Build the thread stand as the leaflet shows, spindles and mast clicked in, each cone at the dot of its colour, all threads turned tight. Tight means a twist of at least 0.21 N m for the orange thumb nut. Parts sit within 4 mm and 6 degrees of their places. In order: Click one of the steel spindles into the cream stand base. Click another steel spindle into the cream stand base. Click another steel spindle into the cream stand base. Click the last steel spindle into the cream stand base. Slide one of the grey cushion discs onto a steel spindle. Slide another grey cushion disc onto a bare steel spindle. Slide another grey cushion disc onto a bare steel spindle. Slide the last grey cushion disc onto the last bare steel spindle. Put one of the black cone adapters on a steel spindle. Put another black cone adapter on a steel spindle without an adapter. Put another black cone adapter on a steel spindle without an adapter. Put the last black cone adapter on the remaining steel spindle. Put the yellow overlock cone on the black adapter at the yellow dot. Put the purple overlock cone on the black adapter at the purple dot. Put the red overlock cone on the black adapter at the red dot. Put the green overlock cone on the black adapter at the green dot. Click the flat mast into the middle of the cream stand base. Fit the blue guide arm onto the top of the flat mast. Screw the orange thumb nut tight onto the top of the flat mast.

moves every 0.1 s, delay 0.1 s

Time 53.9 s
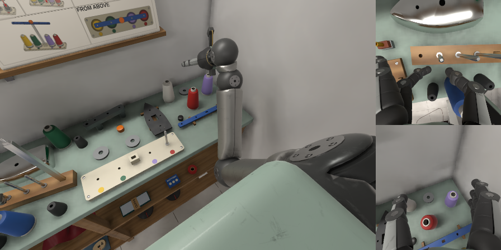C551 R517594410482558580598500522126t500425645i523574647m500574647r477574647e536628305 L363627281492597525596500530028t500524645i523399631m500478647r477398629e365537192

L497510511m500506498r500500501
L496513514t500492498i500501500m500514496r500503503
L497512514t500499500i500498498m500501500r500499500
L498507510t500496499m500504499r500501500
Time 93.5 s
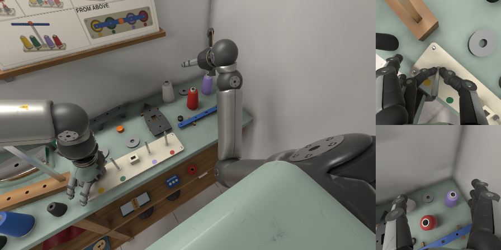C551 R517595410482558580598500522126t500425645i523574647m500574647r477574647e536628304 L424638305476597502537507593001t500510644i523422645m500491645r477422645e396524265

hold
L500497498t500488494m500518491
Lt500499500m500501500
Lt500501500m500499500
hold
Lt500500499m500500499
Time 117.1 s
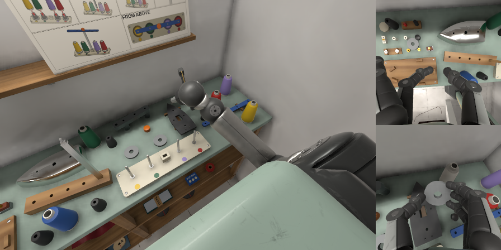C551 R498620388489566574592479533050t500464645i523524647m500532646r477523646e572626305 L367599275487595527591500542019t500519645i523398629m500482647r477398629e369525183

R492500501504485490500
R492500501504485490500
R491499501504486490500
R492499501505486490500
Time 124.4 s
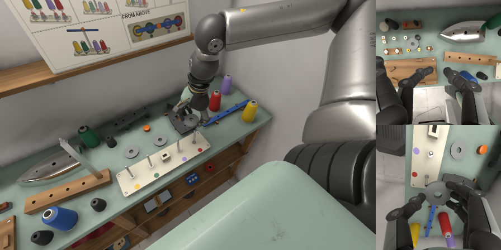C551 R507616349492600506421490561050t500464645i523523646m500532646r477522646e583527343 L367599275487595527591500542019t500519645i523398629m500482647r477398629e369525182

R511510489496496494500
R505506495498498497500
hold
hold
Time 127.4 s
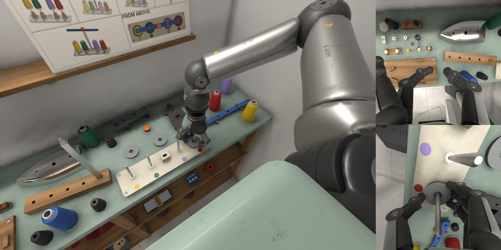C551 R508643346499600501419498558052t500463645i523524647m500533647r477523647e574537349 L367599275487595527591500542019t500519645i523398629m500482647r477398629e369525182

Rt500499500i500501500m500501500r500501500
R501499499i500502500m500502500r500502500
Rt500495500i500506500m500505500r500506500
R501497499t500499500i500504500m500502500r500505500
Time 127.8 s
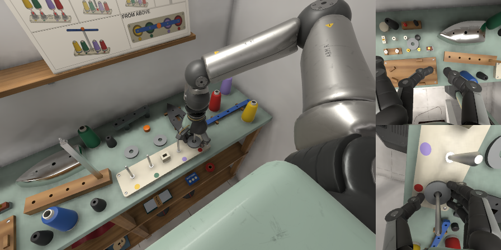C551 R508643346499600501419498558055t500462645i523526647m500534647r477525647e574537349 L367599275487595527591500542019t500519645i523398629m500482647r477398629e369525182

R501488500t500496500i500508500m500504500r500509500
R500478499t500494500i500512500m500506500r500513500
R496468497t500493500i500512500m500507500r500512500
R491463494t500496500m500504500
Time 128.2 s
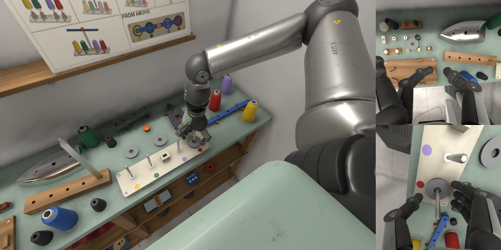C551 R507634345499600501419498558067t500456645i523538647m500541647r477538647e575533348 L367599275487595527591500542019t500519645i523398629m500482647r477398629e369525182

R480461493500498500500t500499500m500501500
R470463495500495500500t500501500
R462472504500492500500t500502500
R458486513500489499500e457486504
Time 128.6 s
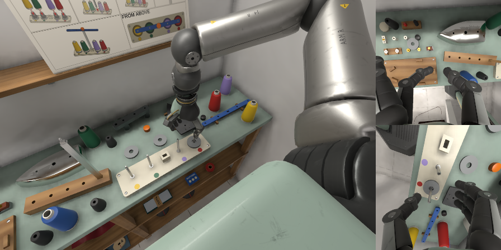C551 R497620344498600502416498554070t500455645i523542647m500542647r477541647e570527348 L367599275487595527591500542019t500519645i523398629m500482647r477398629e369525183

R458505516500486499500e454497506
R461521515500485500500e456507506
R468535510500485501500e461517506
R476541504501486501500e467522505
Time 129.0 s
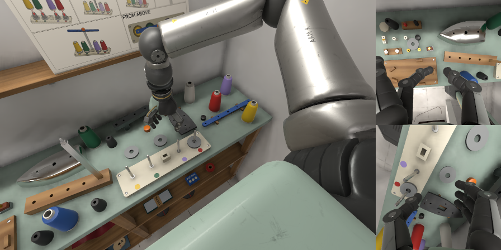C551 R479625350499600501407499535068t500456645i523542647m500542647r477541647e551525350 L367599275487595527591500542019t500519645i523398629m500482647r477398629e370525182

R483538500501489501500e473520503
R489532499501492500500
R495519499
R499509499500498501500
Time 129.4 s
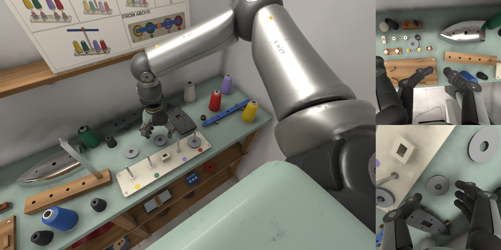C551 R472640350499600501402499521068t500456645i523542647m500542647r477541647e539533351 L367599275487595527591500542019t500519645i523398629m500482647r477398629e370525182

R501502499
hold
hold
hold
hold
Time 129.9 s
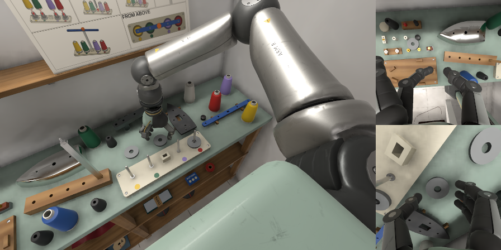C551 R472641350498600501402498520068t500456645i523542647m500542647r477541647e538534351 L367599275487595527591500542019t500519645i523398629m500482647r477398629e370525182

R501501500
R501503499
R501504498
R501505498
R501505499
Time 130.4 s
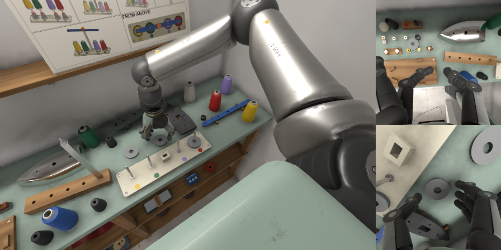C551 R472643350498600501402498520068t500456645i523542647m500542647r477541647e538535352 L367599275487595527591500542019t500519645i523398629m500482647r477398629e370525182

R501505499
R501504499
R501504499
R501504500
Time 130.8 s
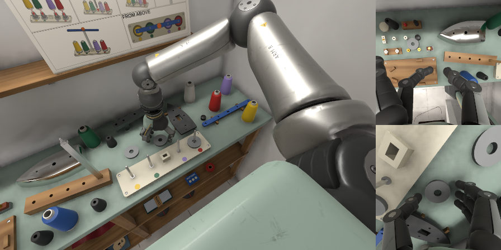C551 R472645349498600501402498520068t500456645i523542647m500542647r477541647e537537352 L367599275487595527591500542019t500519645i523398629m500482647r477398629e370525182

R501504500
R501503500
R502502499
R502502499
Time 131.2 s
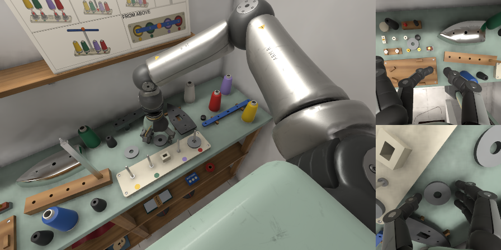C551 R471647349498600501402498520068t500456645i523542647m500542647r477541647e537538352 L367599275487595527591500542019t500519645i523398629m500482647r477398629e370525182

R501503500
R501499500
hold
hold
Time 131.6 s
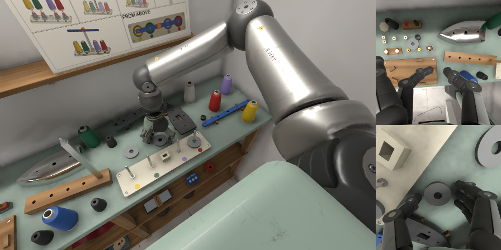C551 R472647350499600501402499520068t500456645i523542647m500542647r477541647e537538352 L367599275487595528591500542019t500519645i523398629m500482647r477398629e370525182

hold
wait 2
Rt500502500i500498500m500498500r500498500
R501500500t500505500i500495500m500495500r500495500
hold
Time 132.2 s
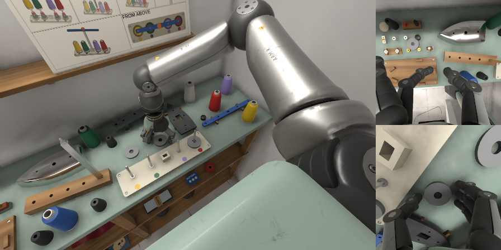C551 R472647349498600501402498520067t500457645i523541647m500541647r477541647e537538352 L367599275487595527591500542019t500519645i523398629m500482647r477398629e370525182

Rt500505500i500495500m500495500r500495500
Rt500505500i500495500m500495500r500495500
Rt500505500i500495500m500495500r500495500
Rt500505500i500495500m500495500r500495500
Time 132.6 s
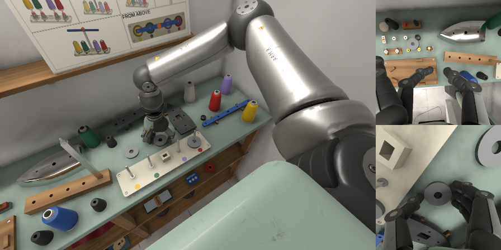C551 R472647350499600501402499520056t500461645i523535647m500535647r477534647e537538352 L367599275487595527591500542019t500519645i523398629m500482647r477398629e370525182

Rt500505500i500495500m500495500r500495500
Rt500505500i500495500m500495500r500495500
Rt500500499i500495500m500500499r500494500
Rt500499500i500495500r500494500
Ri500494500r500494500
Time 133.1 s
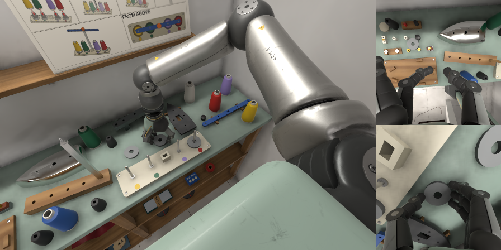C551 R472647350499600501402498520052t500463645i523529647m500533647r477527647e537538352 L367599275487595527591500542019t500519645i523398629m500482647r477398629e370525182

Rr500494500
Ri500494500m500500501r500494500
Ri500494500r500497500
Ri500494500r500500499
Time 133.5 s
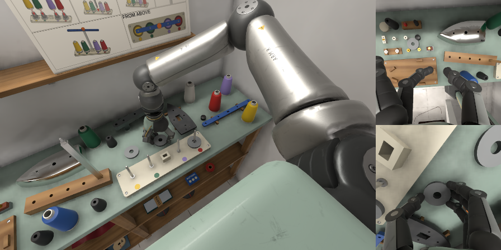C551 R471647350498600501402498520054t500462645i523524647m500533646r477522647e537538352 L367599275487595527591500542019t500519645i523398629m500482647r477398629e370525182

Rt500504500i500499500m500499500r500497499
Rt500508499i500498499m500497500r500495499
Rt500513498i500495498m500494499r500493498
hold
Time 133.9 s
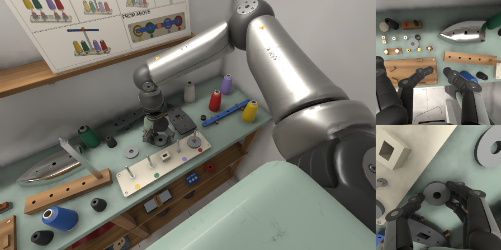C551 R472647350498600501402498520052t500463645i523523647m500532647r477521647e537538352 L367599275487595527591500542019t500519645i523398629m500482647r477398629e370525182

Rt500512498i500493498m500495499r500492498
hold
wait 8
R501494499
R501486499500501500500
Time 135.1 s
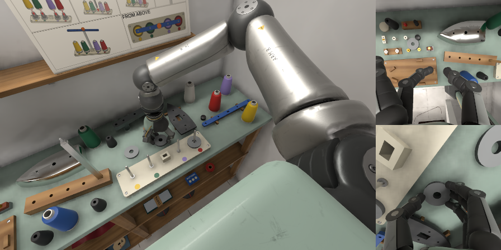C551 R472647350499600501402499520050t500463645i523522647m500531647r477521647e537538352 L367599275487595527591500542019t500519645i523398629m500482647r477398629e370525182

R502475498501504502500
R505466496502507503500
R509459493502510505500
R513456489502512506500e530478496
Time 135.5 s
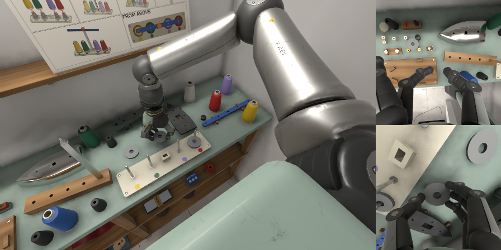C551 R473635348496600503404495527050t500463645i523522647m500531647r477521647e545532351 L367599275487595527591500542019t500519645i523398629m500482647r477398629e370525182

R518457485501514504500e527477494
R523462482499515500500
R528473479497514496500e517483494
R531486479496512494500e509481492
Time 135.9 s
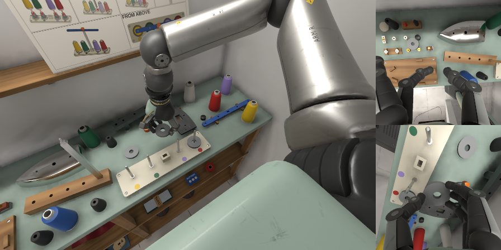C551 R479620343492600506411490544050t500463645i523522647m500531647r477520647e554524350 L367599275487595528591500542019t500519645i523398629m500482647r477398629e369525182

R528499483496509494500e507488495
R522507488497506496500
R514508493499504498500
R506505497
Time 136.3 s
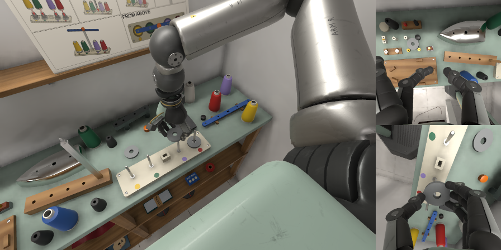C551 R491618336500600502418499557050t500463645i523522647m500531647r477520647e559520348 L367599275487595527591500542019t500519645i523398629m500482647r477398629e370525183

hold
hold
hold
R501500500
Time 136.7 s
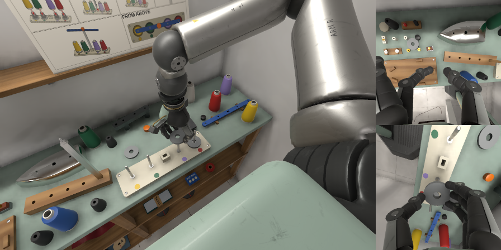C551 R492619335500600502418499558050t500463645i523522647m500531647r477520647e559521348 L367599275487595527591500542019t500519645i523398629m500482647r477398629e370525182

hold
hold
hold
R501505500499500499500
R501511500
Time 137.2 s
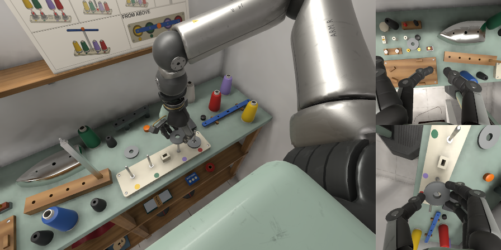C551 R492619335500600502418499558050t500463645i523522647m500531647r477520647e559521348 L367599275487595527591500542019t500519645i523398629m500482647r477398629e369525182

R501517500499500499500
R502521500
R502523500
R501523499
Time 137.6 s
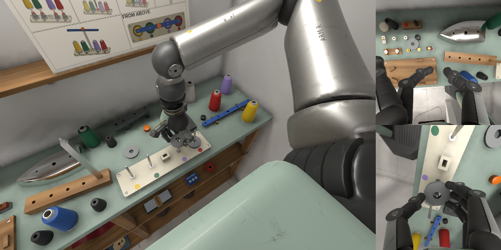C551 R492626336502600500418502558050t500463645i523522647m500531647r477520647e557525349 L367599275487595527591500542019t500519645i523398629m500482647r477398629e370525182

R501523499
R501522499e492511503
R501519499
R501516500
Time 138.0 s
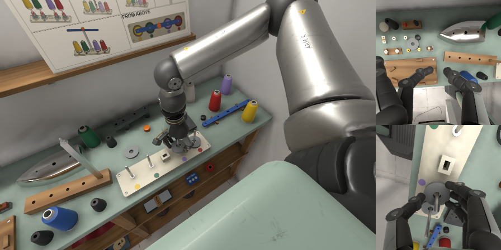C551 R492637335502600500418502558050t500463645i523522647m500531647r477520647e554530351 L367599275487595527591500542019t500519645i523398629m500482647r477398629e369525182

R502512500
R502508499
R501504500
R501503500
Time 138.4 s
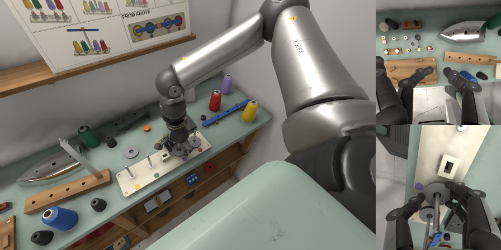C551 R492642335502600500418502558050t500463645i523522647m500531647r477520647e553534352 L367599275487595527591500542019t500519645i523398629m500482647r477398629e370525182

hold
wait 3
R501502499
hold
hold
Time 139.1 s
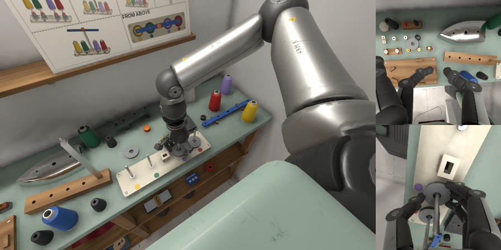C551 R492643336502600500418501558050t500463645i523522646m500531646r477520647e553534352 L367599275487595527591500542019t500519645i523398629m500482647r477398629e369525183

R499501499i500495499
R498500499
hold
R500499499
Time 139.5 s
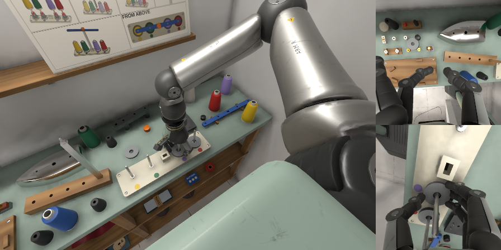C551 R492643335502600500418502558050t500463645i523522646m500531646r477520647e552534352 L367599275487595527591500542019t500519645i523398629m500482647r477398629e369525182

R501499499
hold
R502499500
hold
hold
